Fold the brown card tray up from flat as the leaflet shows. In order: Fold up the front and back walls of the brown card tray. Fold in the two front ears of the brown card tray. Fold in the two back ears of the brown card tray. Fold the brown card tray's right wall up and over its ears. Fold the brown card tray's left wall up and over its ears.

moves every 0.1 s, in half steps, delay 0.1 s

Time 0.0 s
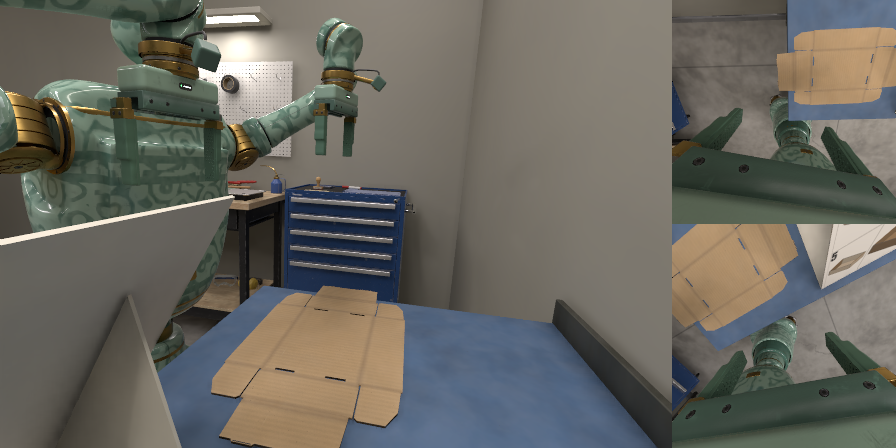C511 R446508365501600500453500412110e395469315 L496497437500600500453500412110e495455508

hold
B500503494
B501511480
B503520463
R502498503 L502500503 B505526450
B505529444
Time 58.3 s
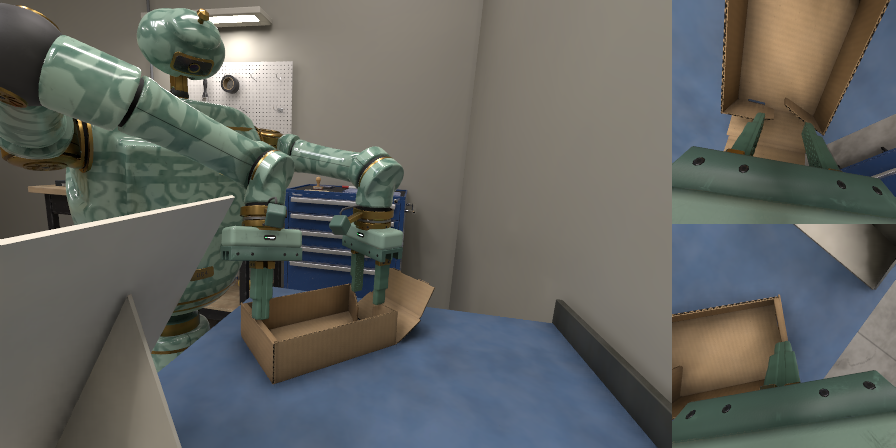C511 R472557368503596471418486445000e417477344 L514558397500600502445498584052e523506468

L504456496496494498489
L513450502494468497500
L527450505492442497490
L536450513492432497500
L542454518493430498489
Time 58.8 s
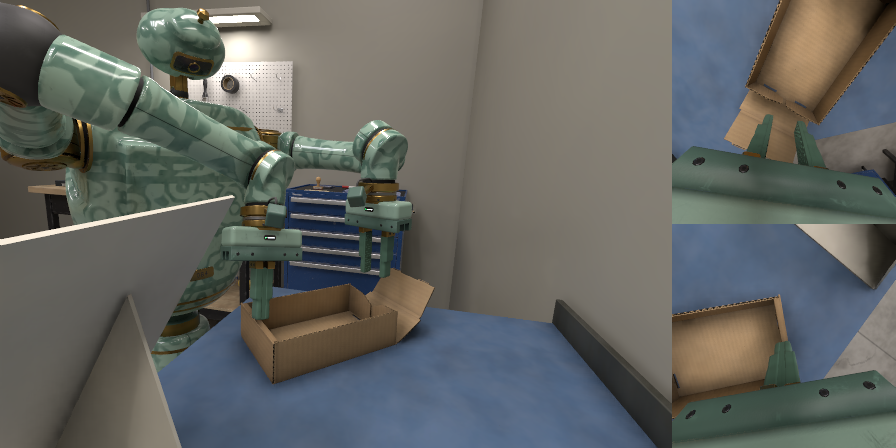C511 R472557368503596471418486445000e417477344 L519544399503600496419505558031e526496472

L553466527493430498500
L561480539492430497489
L566492548492430497500
L566502548492430497491
L558524539492430497500
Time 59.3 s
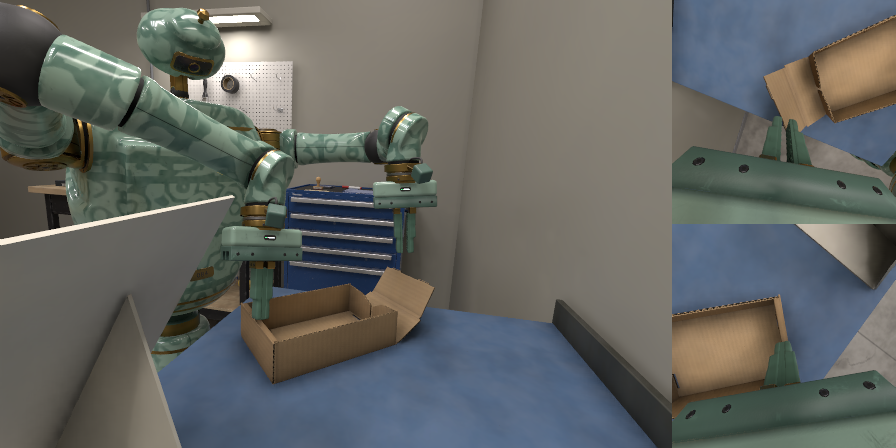C511 R472557368503596471418486445000e417477344 L535539410510599492401509493000e528490486

L544546527492432497500
L527560511494442497500
L513566499496456498500
L506564492497476500500
L499554490
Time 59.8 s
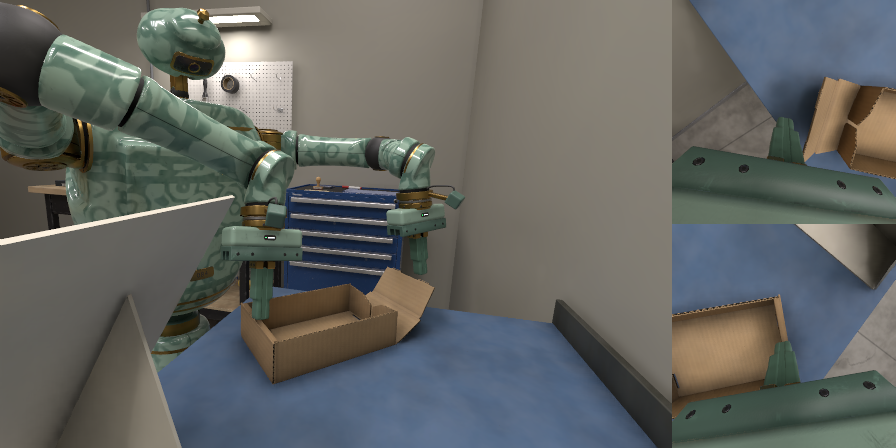C511 R472557368503596471418486445000e417477344 L542555412515599493415509448000e529496488

L475524479499500499500
L453492467496502498500
L447466464492502497500
L454458469486502497520
L460460472483502499500
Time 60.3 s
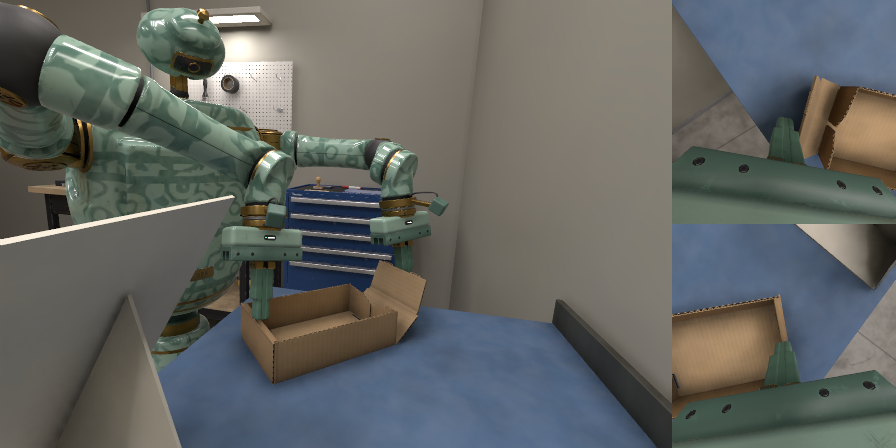C511 R472557368503596471418486445000e417477344 L531552405517598486415508448009e528495484

L460470475481500504536
L463486475477500508500
L465502475476500512518
L465518478476500512500
L467526479477500511500
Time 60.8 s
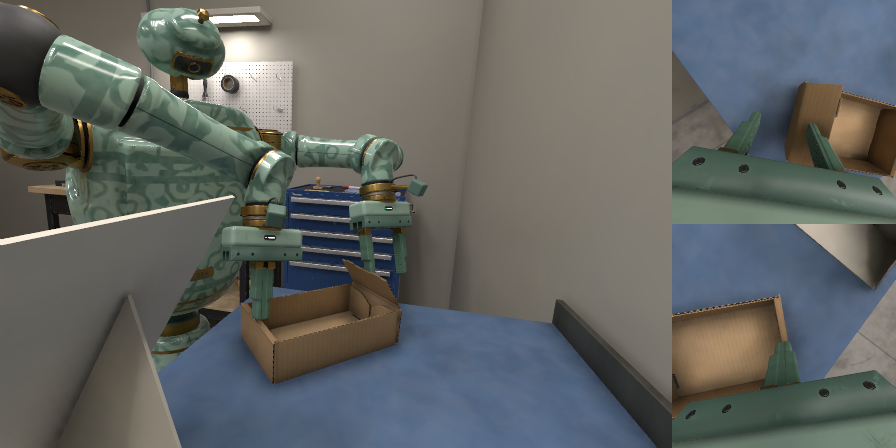C511 R472557368503596471418486445000e417477344 L520549399511593466415491447063e528498488

L481520488487500507500
L493510496
L499504499
hold
L499504499500500503496
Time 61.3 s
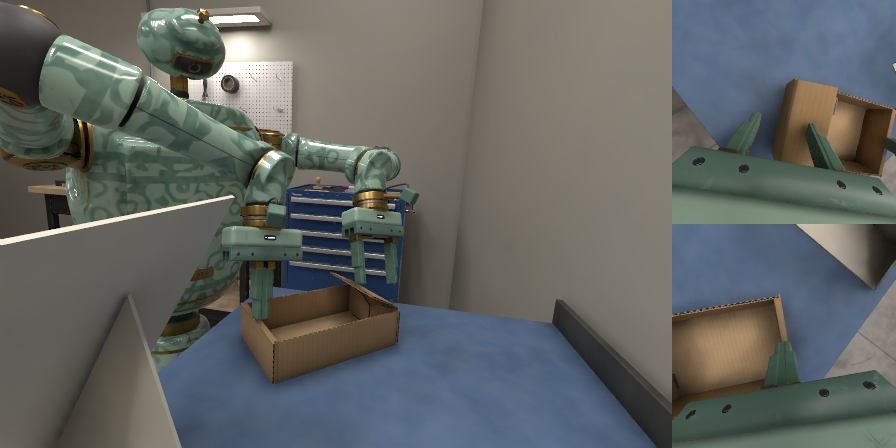C511 R472557368502596471418486445000e417477344 L518552397508591461416485448063e528501490

L493516493491502508500
L486526488484502512491
L485530490487500507500
L488530493493500496491
L488530493499500487500
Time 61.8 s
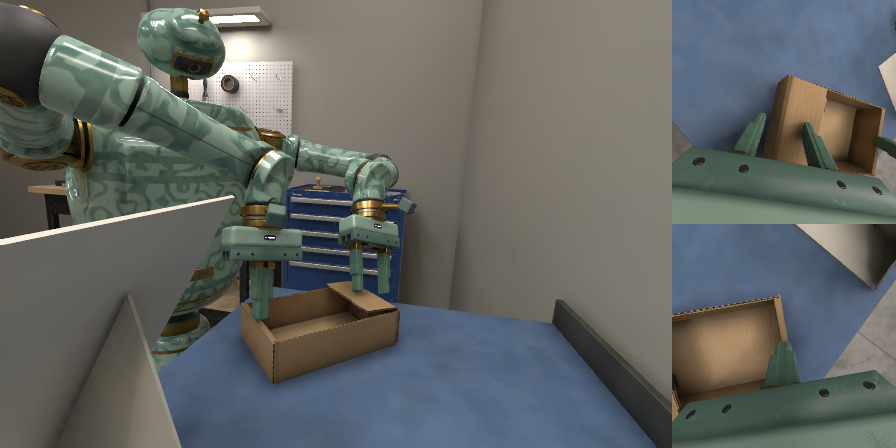C511 R472557368503596471418486445000e417477344 L514557395504587451417476450042e528507492

L490530495503498480495
L493530496507498475500
L499532499508500473494
L503532500505500476500
L500532500503500483495
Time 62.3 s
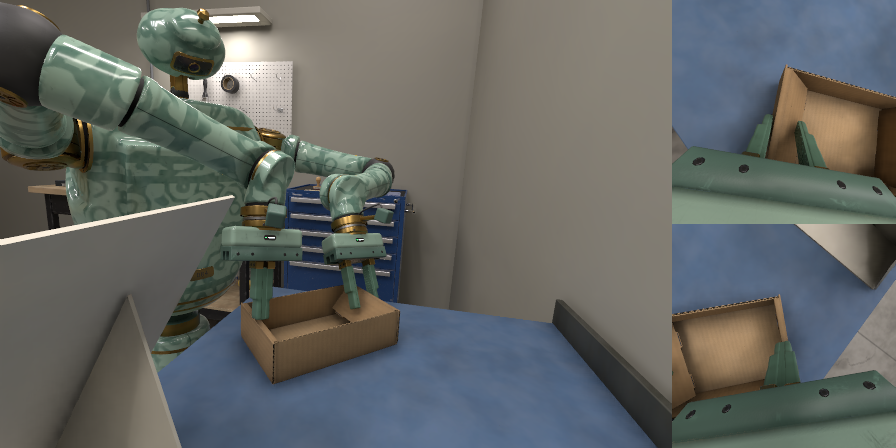C511 R472557368503596471418486445000e417477344 L513563394525585454415497448032e527510486

L503524500502500493500
L500516500500500500490
L504510502501502501500
L501508501501502501490
L506506503503500500490
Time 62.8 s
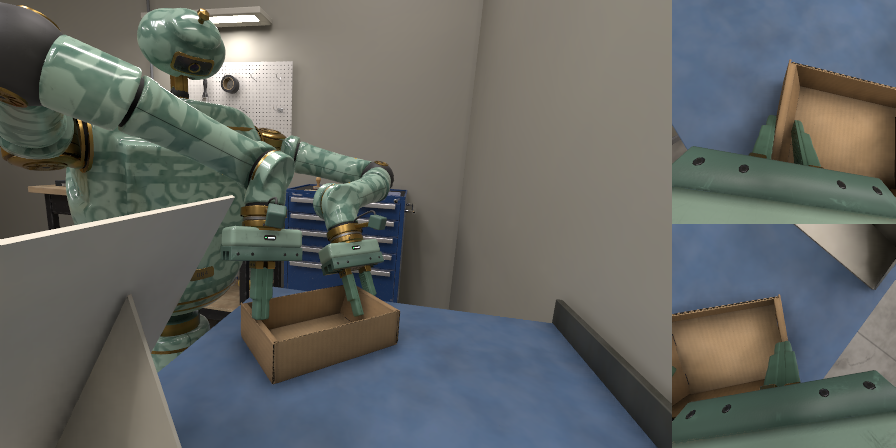C511 R472557368503596471418486445000e417477344 L514566395527584453414499448021e527511487

L507504504504500499490
L506502503504500499490
L506504503503500497491
L504504502503502497492
L503504500503502497493
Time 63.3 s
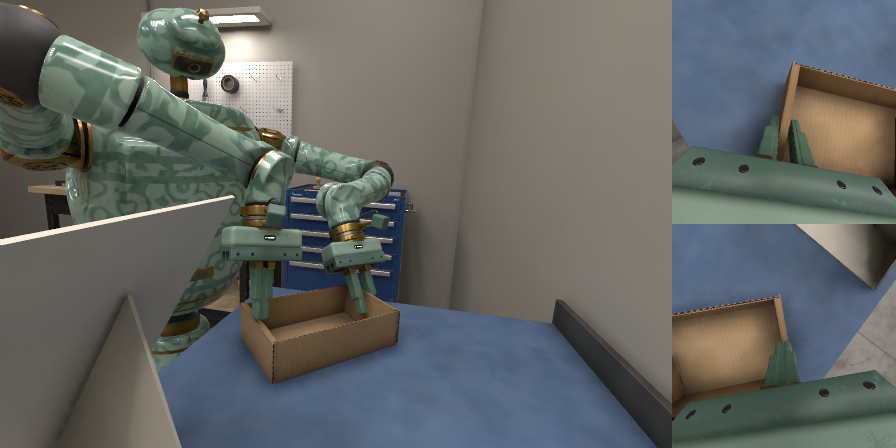C511 R472557368503596471418486445000e417477344 L515565395527584454414499448012e527511487

L500504500503500497494
L499504499503500500495
hold
hold
R496498498503506500500
R499476499504510499500
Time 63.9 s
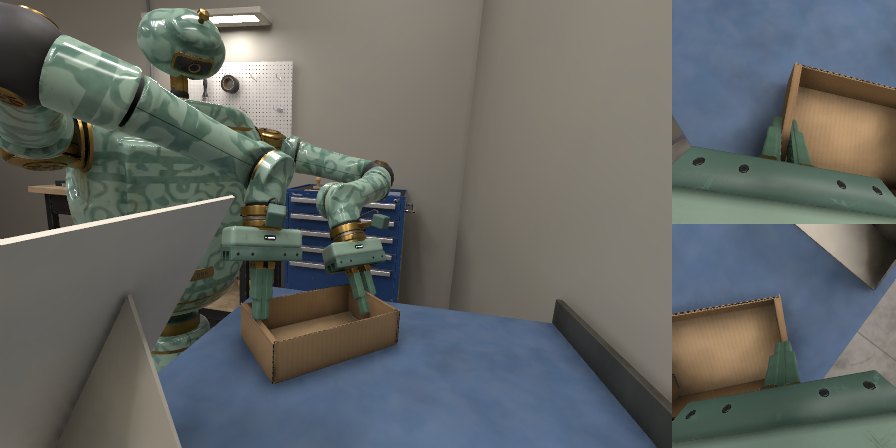C511 R472557368502596471417485446000e417476344 L516565396528584454415500448009e527511487

R523464498512506495500
R551468502520502489500
R569480509523500487500
R576490520523500487500
R581496528523498487500
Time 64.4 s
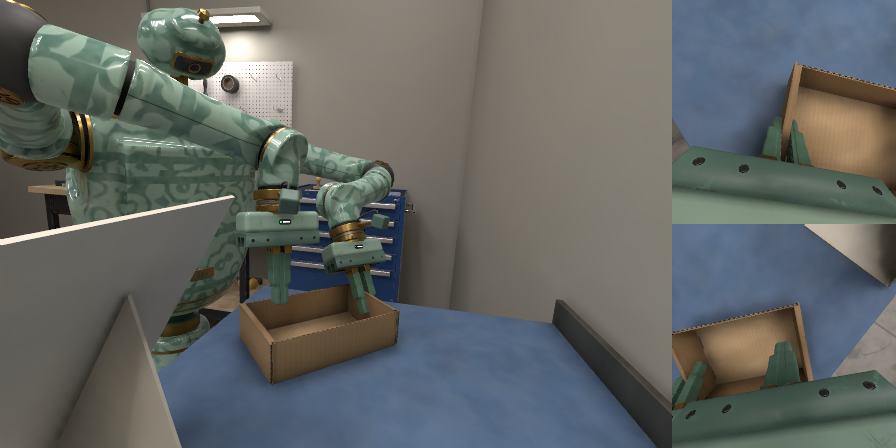C511 R484550370508599486415500448000e418479344 L515565395528584454415500448009e527511487

R585500535523498487500
R588504538523500487500
R586506540523500487500
R579508538519498488500
R574510535513500491500
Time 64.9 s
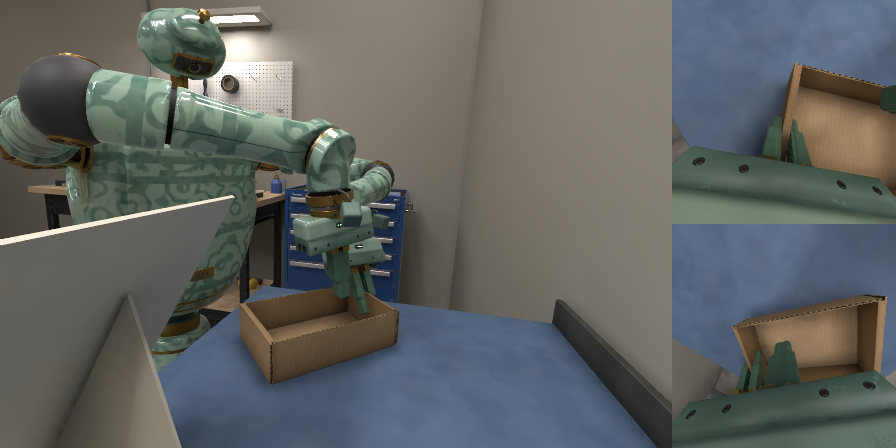C511 R507550379519598508416520449000e429490352 L515565395528584454414500448009e527511487

R567514536507500493500
R557518534
R533522521
R511526506
R500524500
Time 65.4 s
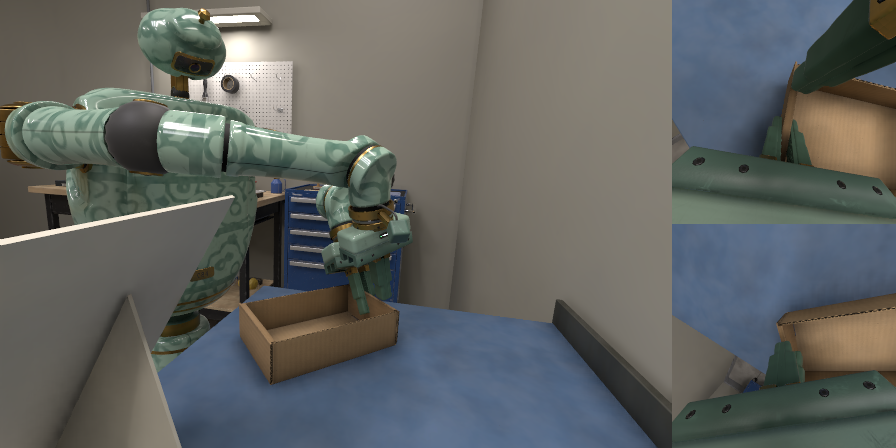C511 R521555387522597513417525450000e438496364 L515565395528584454414500448009e527511487

R500520500
R500522500
R500526500
hold
hold
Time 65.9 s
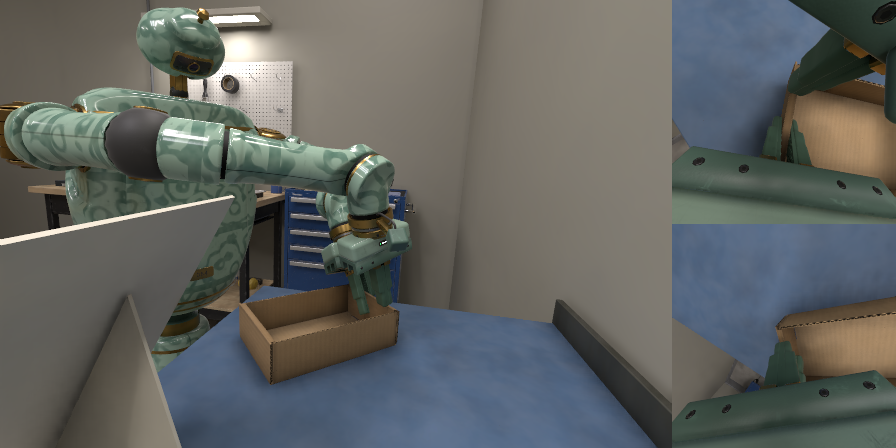C511 R521556387523596513417527450000e437497364 L515565395528584454414500448009e527511487

R500528500 L499506501501500501508
R500532500
R500532500 L500506500
R500532500 L500504500
R501534501 L500506500
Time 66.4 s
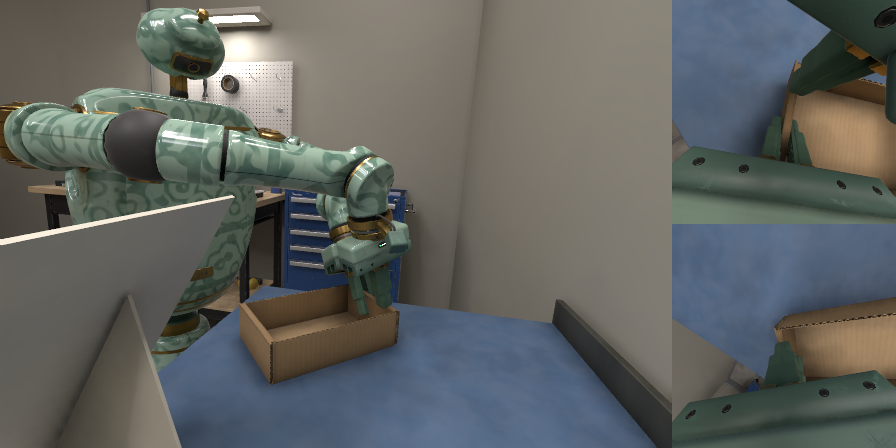C511 R521557387524596513418527450000e437498363 L515566395528585454414500448009e527511487

R501536501
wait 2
L504502499
hold
L504502499500500500500
hold
L503502497500500500514
L503502497500500500506
hold
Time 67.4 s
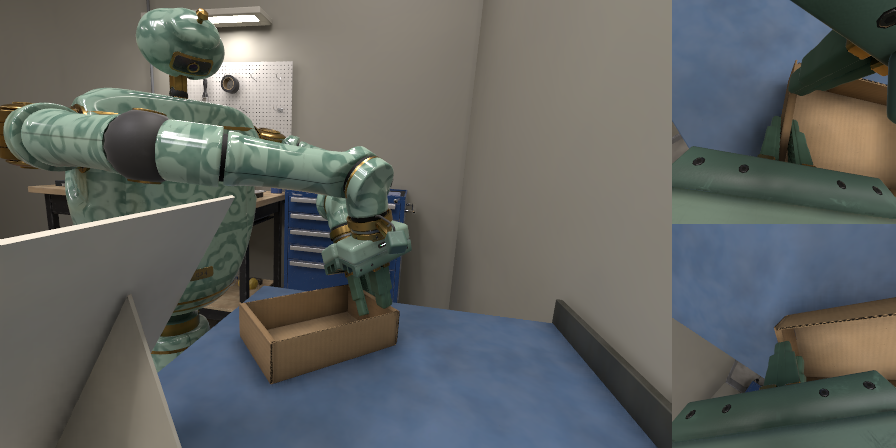C511 R521557387524596514418528450000e437498364 L515566395527585454414499448015e527511487

L504502499
R497526500 L504502499500500500515
R497502500
R493480498497500506514 L503500500
R475468488494500505507 L496496504501500499500
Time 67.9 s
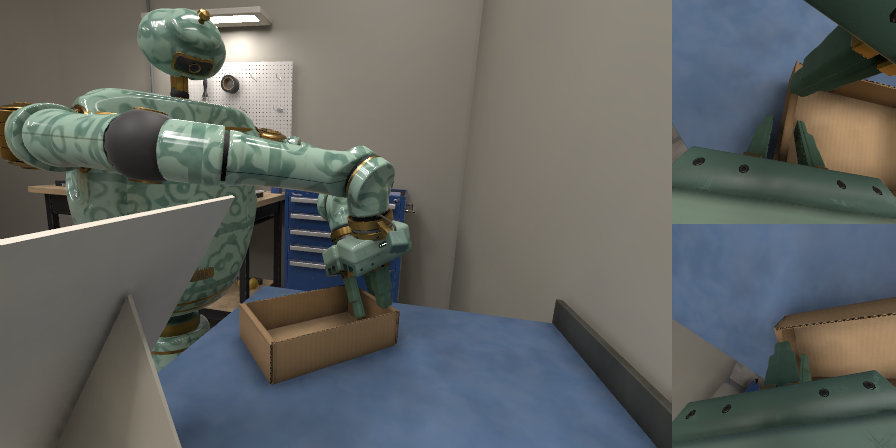C511 R520556386522597513417525450014e437496363 L516566395527585454414499448030e527511487

R453466479491500505495 L488484511
R442470473491500505500 L484464521
R433468467490500507505 L483448529
R421462465490500507500 L479440533
R403460467491500508504 L483440532504500502500
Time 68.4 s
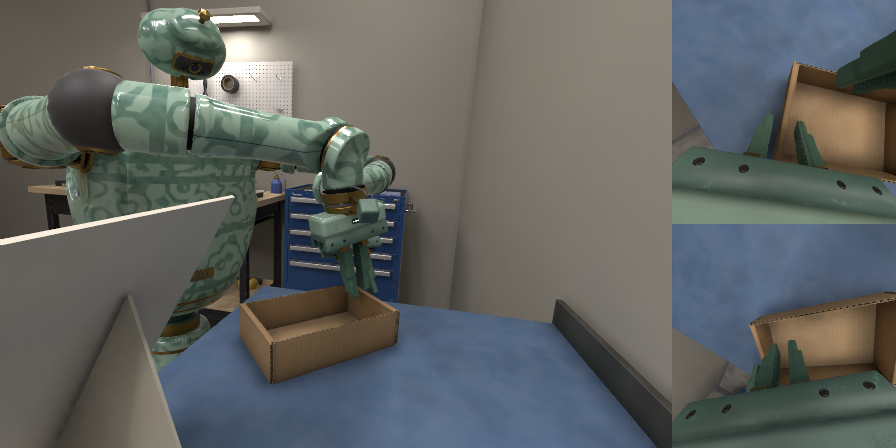C511 R504546378518598504416517449013e426486350 L512556401528585454414500448030e528505491

R389466472491502508500 L501452521514500509500
R386474481491502508505 L512464513521500513500
R389480486491500508500 L517468509524500514500
R394484489491500508504 L517468509525498515500
R405486493491500508500 L515466510525498515500
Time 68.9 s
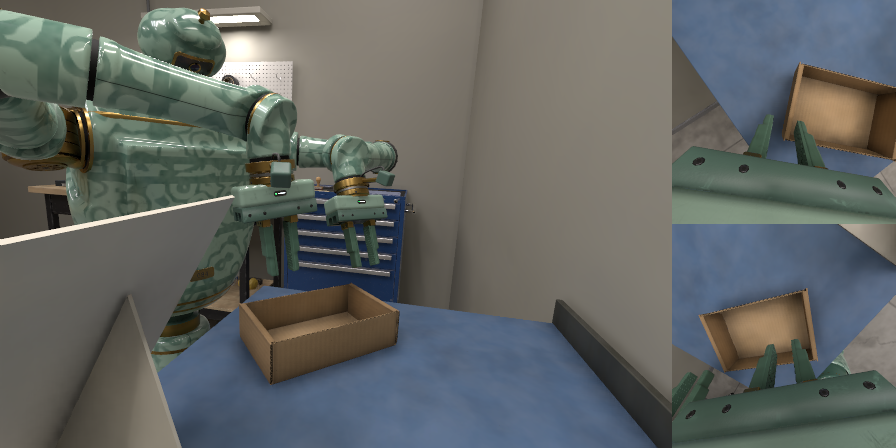C511 R474539373513599495415508448026e406475337 L514545406518594470414500448030e529495490

R419490496491500508504 L517466512524500514500
R432492498491500508500 L517468512524500514500
R448494497491500508500 L515474510521500511500
R473496498 L507486504511500506500
R492498500 L501496501
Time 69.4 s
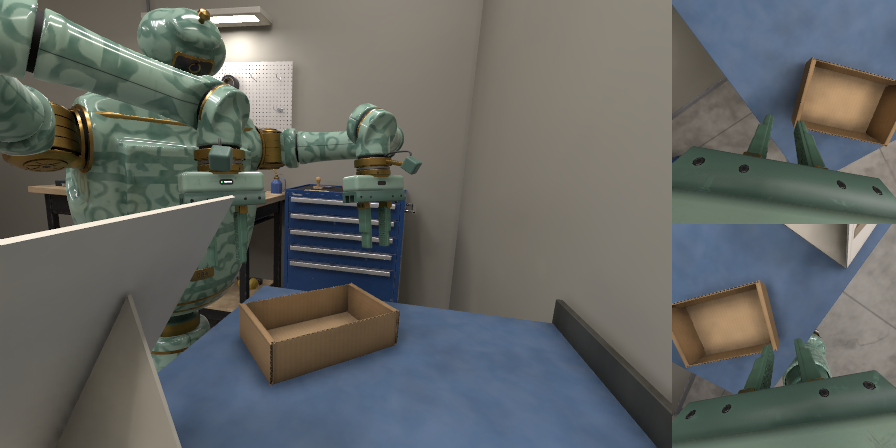C511 R459537372508599488414500448030e397469335 L518537408507599488414500449030e528487485

hold
hold
hold
hold
hold
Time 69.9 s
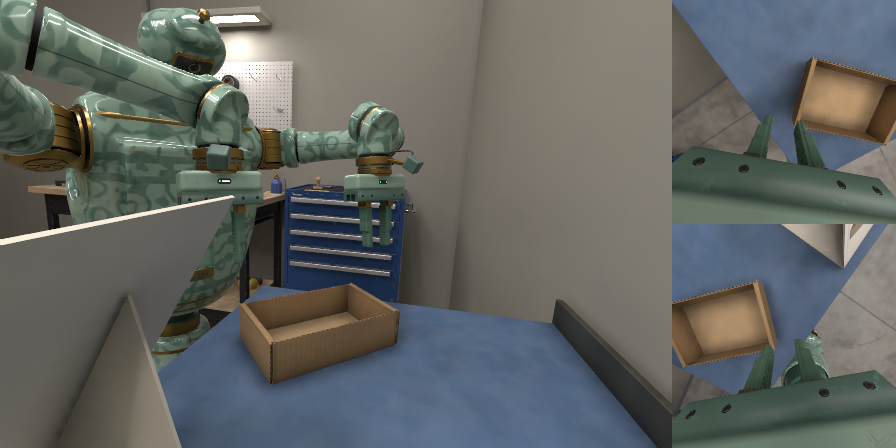C511 R459537372507599488414500448030e397469335 L518537408507599488414500448030e528487485

hold
hold
hold
hold
hold
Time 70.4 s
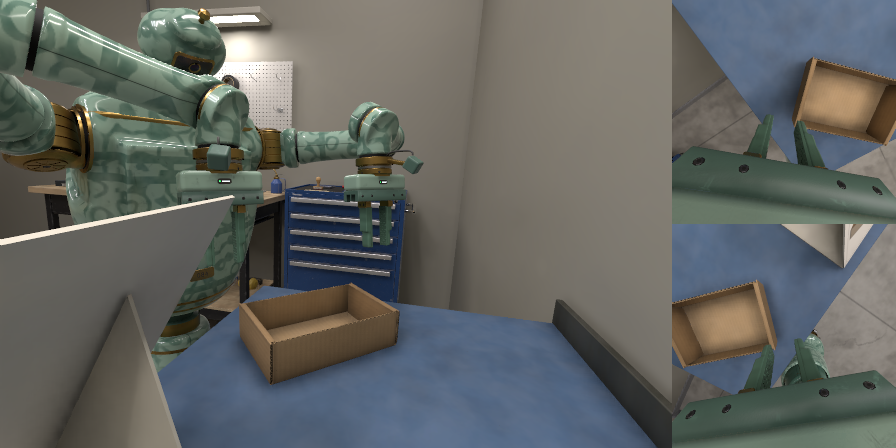C511 R459537372507599488414500448030e397469335 L518537408507599488414500448030e528487485

done
